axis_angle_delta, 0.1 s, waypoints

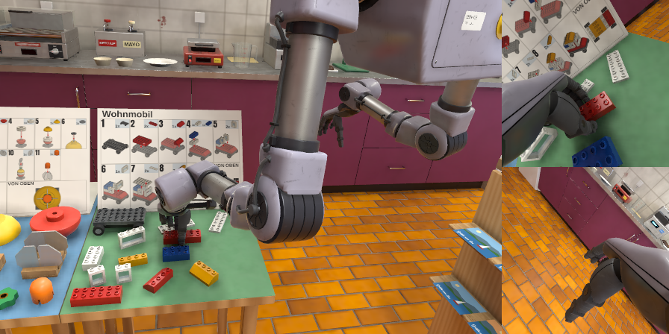R 491 -317 148, 0 0 -100, 100 0 0, 96, tips 15 -12 123, 26 105 124, 5 106 125, -16 106 122, -40 102 103. L 348 300 15, 0 0 -100, -94 34 0, 35, tips 16 -21 125, 23 -70 126, 5 -70 125, -11 -40 66, -27 -38 60. Base. Camera -393 585 597, 76 -49 -43, -52 -85 7

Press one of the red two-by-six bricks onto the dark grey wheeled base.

right position: 0.0 0.0 0.1
left position: 0.0 0.0 0.0; rotation: -0.63 0.08 -0.77 0.7; gripper: 2.5; thumb: 0.0 0.1 0.0; index: -0.1 1.2 0.0; middle: 0.0 1.1 0.0; ring: 0.0 0.0 0.0; little: 0.0 0.0 0.0
